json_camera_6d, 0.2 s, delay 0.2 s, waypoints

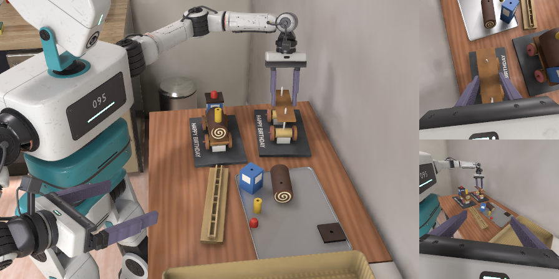R -159 121 856, 64 -15 76, 75 36 -56, 128. L 248 -125 1485, 1 96 29, -100 0 2, 57. Base. Camera 929, -2 -80 -60
{"right": {"position": [-0.159, 0.121, 0.856], "rotation": [0.186, -0.922, -0.340, 0.748, 0.357, -0.560], "gripper": 0.128}, "left": {"position": [0.248, -0.125, 1.485], "rotation": [-0.020, 0.294, -0.956, -1.000, 0.002, 0.021], "gripper": 0.057}, "base": [0.000, 0.000, 0.000]}

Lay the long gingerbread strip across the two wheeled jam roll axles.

{"right": {"position": [-0.160, 0.121, 0.855], "rotation": [0.186, -0.922, -0.339, 0.748, 0.357, -0.560], "gripper": 0.128}, "left": {"position": [0.248, -0.091, 1.510], "rotation": [-0.019, 0.293, -0.956, -1.000, 0.003, 0.021], "gripper": 0.056}, "base": [0.000, 0.000, 0.000]}
